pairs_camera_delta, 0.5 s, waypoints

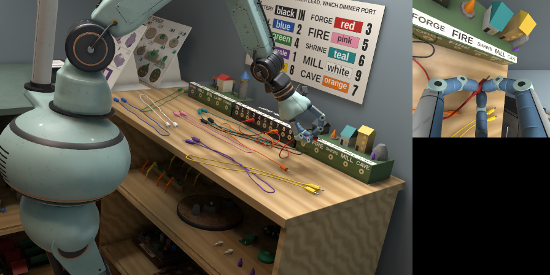R 310 1 1397, 56 80 23, 32 5 -95, 10, tips 0 -14 132, 10 5 132, -12 7 133. Base. Camera 539, 11 -93 -34

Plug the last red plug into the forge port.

position x=-22 y=-5 z=+33 rotation rx=+1.2 ry=-13.9 rz=-6.5 grip=-10 thumb thumb_x=+0 thumb_y=+4 thumb_z=-3 index index_x=+1 index_y=+1 index_z=+1 middle middle_x=+4 middle_y=-5 middle_z=-4 | base forward=+0 left=+0 turn_left=+0.0
